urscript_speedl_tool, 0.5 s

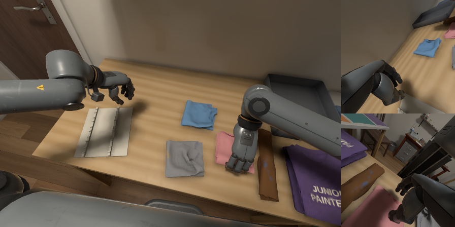R 234 528 186, 2 100 5, -27 6 -96, 52, tips 17 13 123, 27 81 124, 6 81 124, -16 81 121. L -167 434 370, 1 100 1, -62 1 -79, 18, tips 17 -30 123, 25 -63 124, 6 -64 124, -14 -64 121. Base. Head 8 55. Camera 581, 0 82 57, 100 0 0

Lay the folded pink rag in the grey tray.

speedl(in_tool([0.002, 0.003, 0.019, 0.00, -0.01, -0.01]), a=5) # right
rq_move(117) # right
set_thumb([0.000, 0.000, 0.000]) # right
set_index([0.000, 0.000, 0.000]) # right
set_middle([0.000, 0.000, 0.000]) # right
set_ring([0.000, 0.000, 0.000]) # right
speedl(in_tool([0.000, 0.000, 0.000, 0.00, 0.00, 0.00]), a=5) # left
rq_move(208) # left
set_thumb([0.000, 0.000, 0.000]) # left
set_index([0.000, 0.000, 0.000]) # left
set_middle([0.000, 0.000, 0.000]) # left
set_ring([0.000, 0.000, 0.000]) # left
set_base([0.000, 0.000, 0.000])
set_head([0.00, 0.00])
